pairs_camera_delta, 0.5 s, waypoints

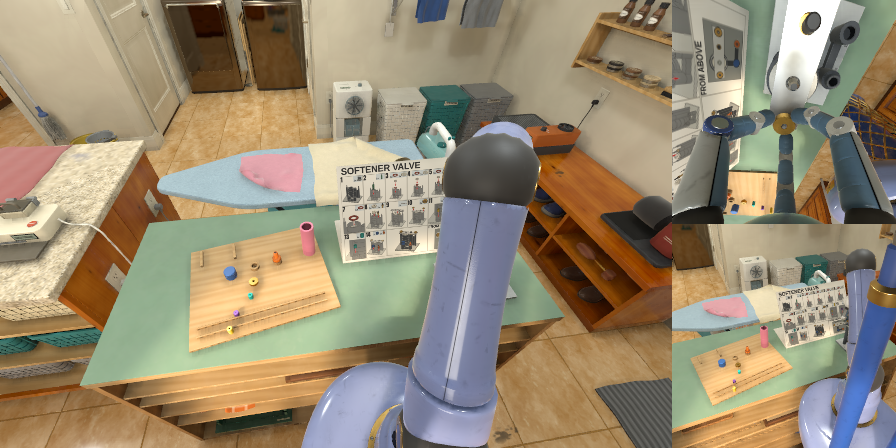R 336 48 772, 0 69 72, -14 71 -69, 25, tips 0 -21 144, 17 8 147, -18 13 145. Base. Camera 750, 0 -69 -72

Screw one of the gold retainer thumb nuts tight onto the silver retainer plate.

position x=-2 y=+1 z=+0 rotation rx=+0.0 ry=-29.5 rz=-29.9 grip=-16 thumb thumb_x=+0 thumb_y=+2 thumb_z=+0 index index_x=-5 index_y=-2 index_z=-2 middle middle_x=+0 middle_y=+0 middle_z=+0 | base forward=+0 left=+0 turn_left=+0.0
